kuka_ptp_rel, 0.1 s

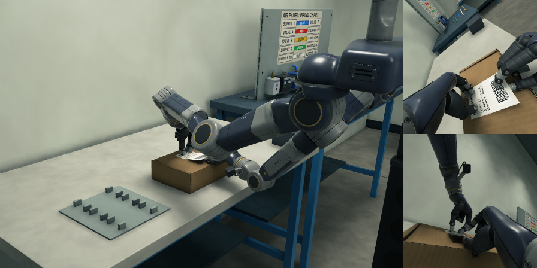R joints -81 72 138 76 105 -60 -166, 539 10 94, 91 0 -42, 40 -30 87, 7, tips 15 30 124, 16 61 126, 6 43 71, -10 41 64, -22 40 58. L joints 2 66 -37 37 66 -78 -63, 628 8 86, 0 1 -100, -16 99 1, 22, tips 15 -28 125, 24 -65 126, 6 -64 125, -10 -40 66, -21 -39 59. Torso joints 543. Base. Camera -277 1097 610, 58 -75 -31, -78 -62 4

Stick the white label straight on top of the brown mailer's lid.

R: PTP_REL {A1 -0.11, A2 0.03, A3 0.07, A4 0.11, A5 0.03, A6 -0.04, A7 0.03}
R: GRIP(8.6)
R: SET_thumb({thumb_x 1.3, thumb_y 1.1, thumb_z -0.2})
R: SET_middle({middle_x 0.0, middle_y -0.1, middle_z 1.3})
R: SET_ring({ring_x 0.0, ring_y 0.0, ring_z 1.5})
L: PTP_REL {A1 0.11, A2 -0.14, A3 -0.03, A4 0.30, A5 -0.04, A6 -0.06, A7 0.12}
L: GRIP(20.6)
